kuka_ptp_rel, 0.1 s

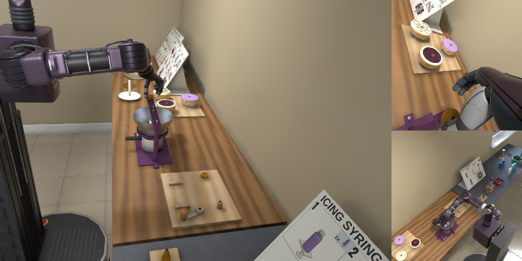R joints 99 1 -107 94 61 -54 70, 471 182 205, 0 0 -100, 79 62 0, 56, tips 12 2 104, 20 70 105, 5 71 105, -8 34 54, -18 33 49. Torso joints 687. Base. Camera 364 -1036 707, 22 85 -48, 97 -20 10

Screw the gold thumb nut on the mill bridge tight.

PTP_REL {A1 -0.25, A2 -0.72, A3 0.13, A4 -1.65, A5 0.59, A6 0.30, A7 -1.04}
GRIP(42.2)
